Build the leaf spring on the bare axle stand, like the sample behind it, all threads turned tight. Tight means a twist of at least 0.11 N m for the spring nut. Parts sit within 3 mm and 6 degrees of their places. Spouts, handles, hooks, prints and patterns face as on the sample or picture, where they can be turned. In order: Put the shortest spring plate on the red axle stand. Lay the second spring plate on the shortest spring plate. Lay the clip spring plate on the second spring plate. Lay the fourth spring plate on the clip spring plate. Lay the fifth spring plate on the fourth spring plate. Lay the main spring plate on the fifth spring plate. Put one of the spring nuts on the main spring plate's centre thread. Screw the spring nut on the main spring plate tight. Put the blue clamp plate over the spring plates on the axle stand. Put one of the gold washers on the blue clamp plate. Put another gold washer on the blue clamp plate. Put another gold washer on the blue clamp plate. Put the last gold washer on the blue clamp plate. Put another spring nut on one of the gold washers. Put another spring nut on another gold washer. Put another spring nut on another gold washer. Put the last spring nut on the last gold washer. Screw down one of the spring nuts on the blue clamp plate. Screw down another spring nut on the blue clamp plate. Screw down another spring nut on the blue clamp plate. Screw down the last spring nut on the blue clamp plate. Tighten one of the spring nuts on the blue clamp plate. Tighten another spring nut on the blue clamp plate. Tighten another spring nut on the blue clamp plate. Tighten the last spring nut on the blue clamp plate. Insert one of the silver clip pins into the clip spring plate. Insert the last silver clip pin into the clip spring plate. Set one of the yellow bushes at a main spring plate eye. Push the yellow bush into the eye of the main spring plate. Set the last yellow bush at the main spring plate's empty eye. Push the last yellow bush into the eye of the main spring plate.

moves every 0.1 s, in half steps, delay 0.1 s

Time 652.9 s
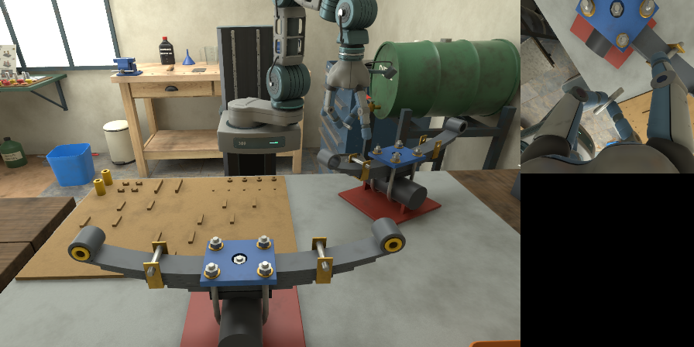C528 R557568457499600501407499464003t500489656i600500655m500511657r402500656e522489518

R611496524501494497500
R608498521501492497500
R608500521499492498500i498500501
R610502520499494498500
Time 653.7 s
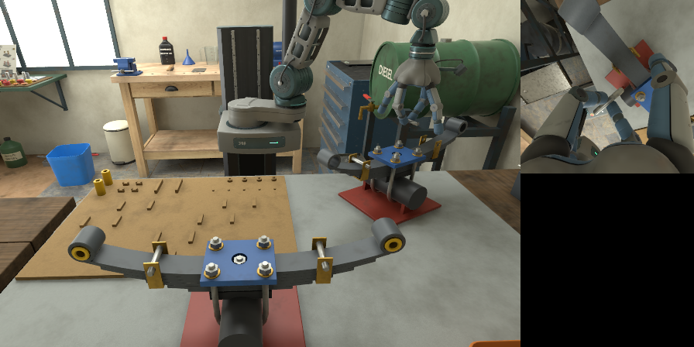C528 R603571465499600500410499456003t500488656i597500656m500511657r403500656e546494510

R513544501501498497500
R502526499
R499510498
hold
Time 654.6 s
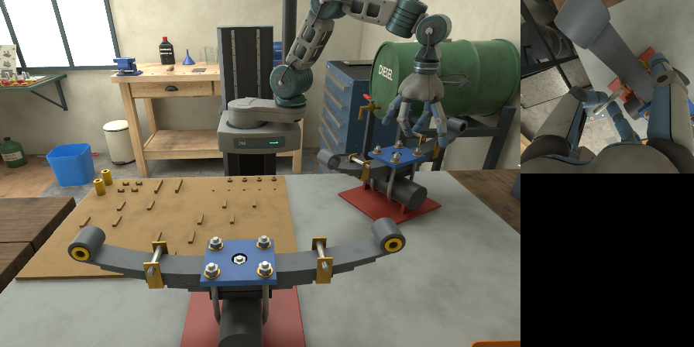C528 R606579466500600500411500455003t500488656i598500656m500511657r403500656e550497508

R500510493
R503504491
R503500493
hold
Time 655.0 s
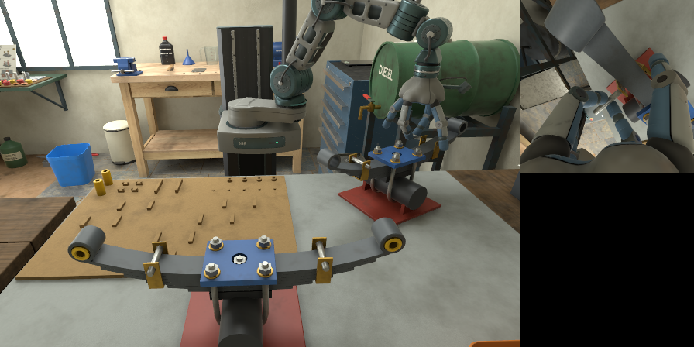C528 R606581464500600500411500455003t500488656i598500656m500511657r403500656e551497507

hold
R496498505
R495498510
hold
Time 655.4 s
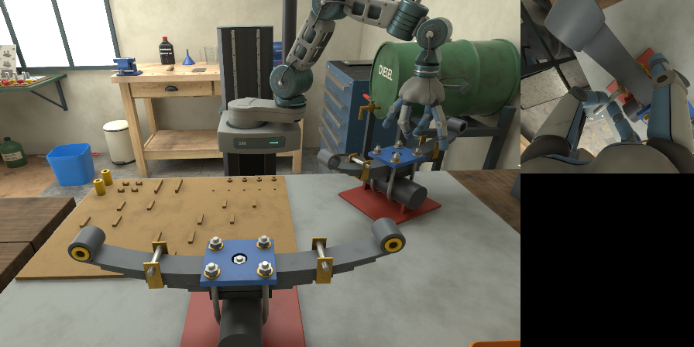C528 R606581465500600500411500455003t500488656i597500656m500511657r403500656e551497507

hold
hold
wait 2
R502500499
R503500498
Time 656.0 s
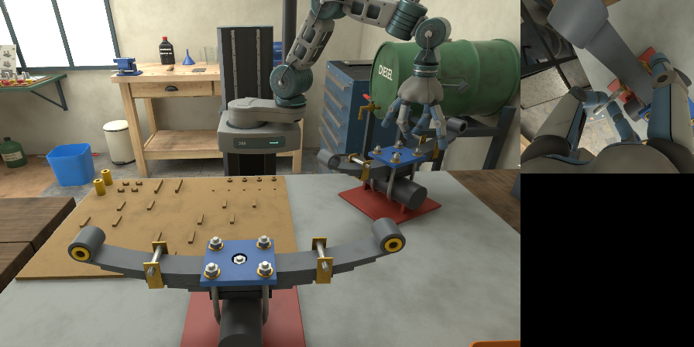C528 R606581465500600500411500455003t500488656i599500656m500511657r403500656e551497508

R504500495
R503500493
hold
hold
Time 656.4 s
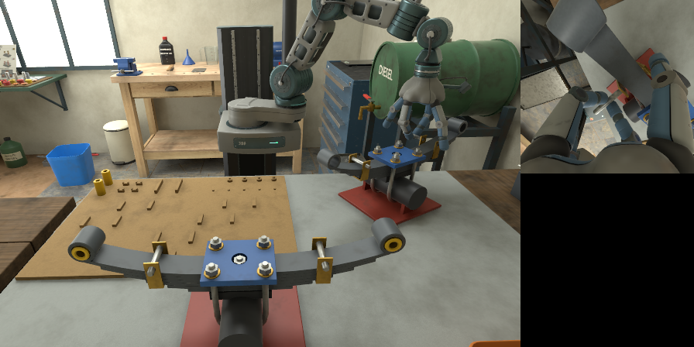C528 R607581465500600500411500455003t500488656i597500656m500511657r403500656e551498507

hold
R496498505
R494500509
R495500508
hold
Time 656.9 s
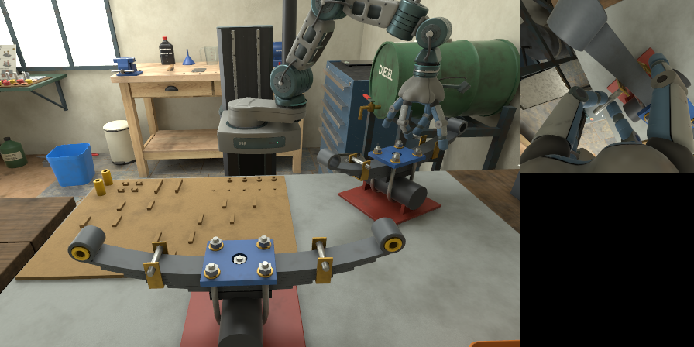C528 R606581465500600500411500455003t500488656i598500656m500511657r403500656e551497508

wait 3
R500500500
R501500497
R503500493
R503500493
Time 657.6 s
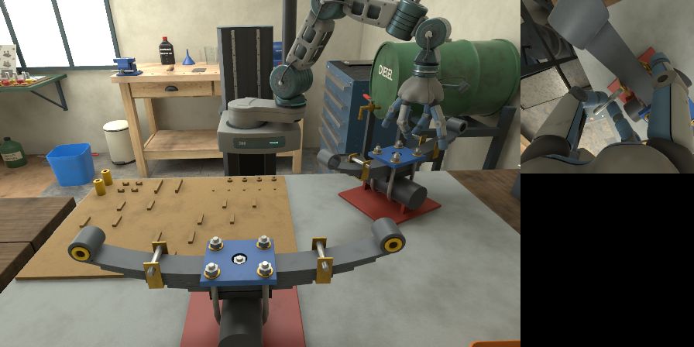C528 R606581465500600500411500455003t500488656i599500655m500511657r403500656e551497508

R502500496
hold
hold
R503500491
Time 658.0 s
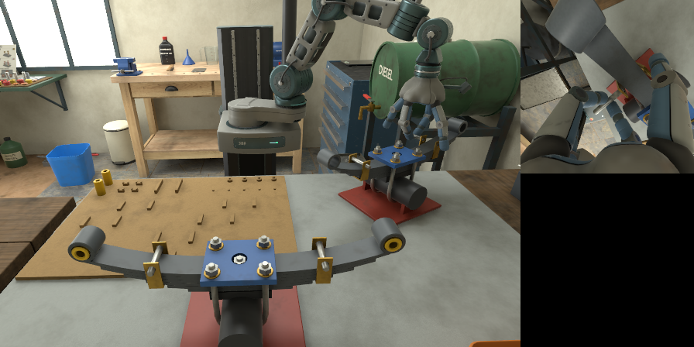C528 R607581465500600500411500455003t500488656i597500656m500511657r403500656e551498507

R506500484
R507500486496500498500
R507500488490500495500
R504500495483500492500
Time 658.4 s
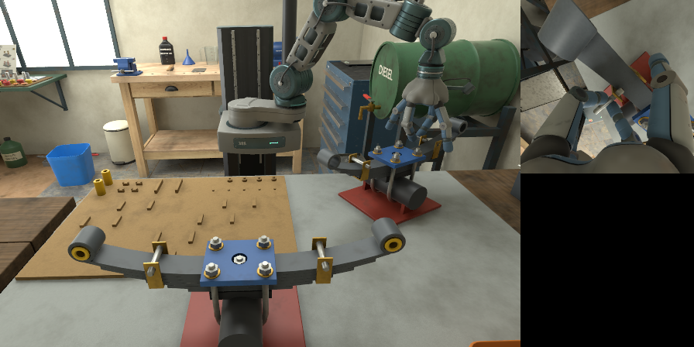C528 R608581462501600499411500455003t500488656i597500656m500511657r403500656e552498506

R502502496481500489500
R501502497482500490500
R500502500486500493500
hold
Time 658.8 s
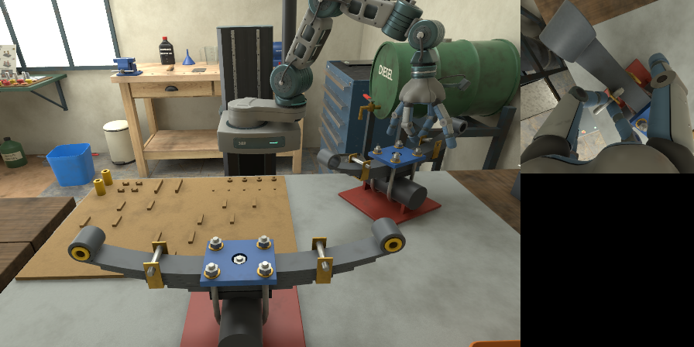C528 R609582461508599486411501455003t500488656i597500656m500511657r403500656e549496511

R500500500497500499500
hold
hold
Rt500512494m500477486
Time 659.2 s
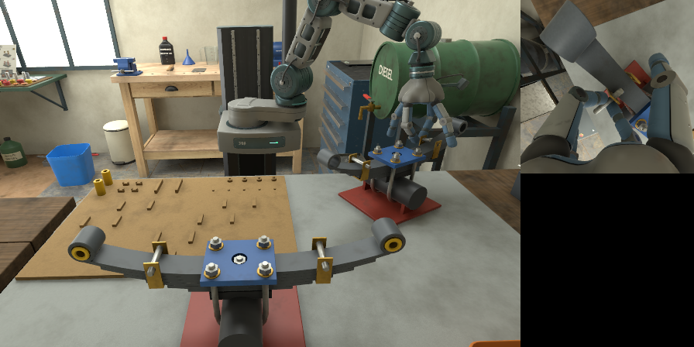C528 R609582460509598483411500455003t500488656i597500656m500511657r403500656e549495513

Rt500504498m500492496
Rt500499500m500501500
Rt500497500m500503500
Rt500495500m500504500
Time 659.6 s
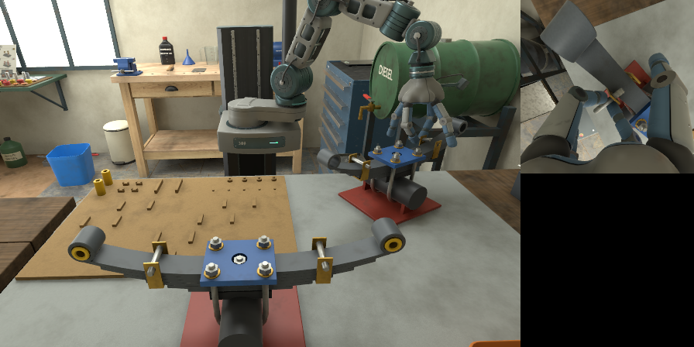C528 R609582460509598483411500455007t500487656i597500656m500513657r403500656e549495513

Rm500503499
Rt500498500
Rt500499500i513500493m500503500r487500493
Rt500499501i520500488m500503501r485500492
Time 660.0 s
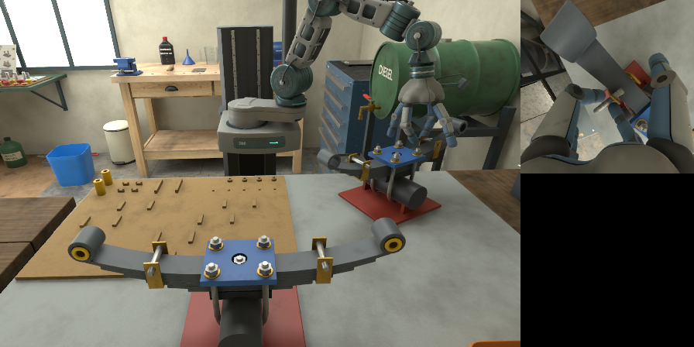C528 R609582460509598483411500455014t500483656i597500656m500516657r403500656e549495513

Rt500498501i520500487m500503501r481500488
R497500502i516500488r484500488
R493502512497500499500r488500490
R488504522496498498500i506500495r492500494
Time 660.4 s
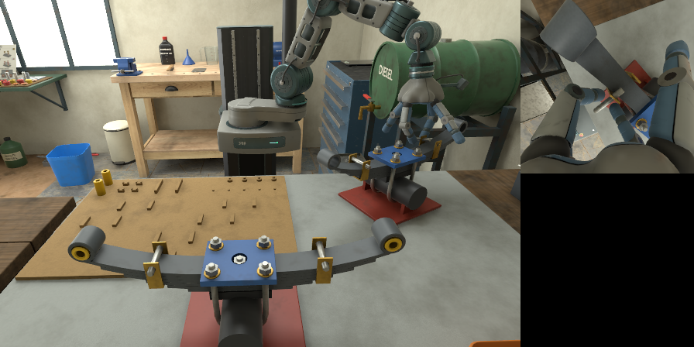C528 R608582461509598483411500455018t500481657i619500642m500519657r383500643e549495513

R485504529496498498500r497500498
R486504526i502500498r498500499
R491502515497500499500r499500499
hold
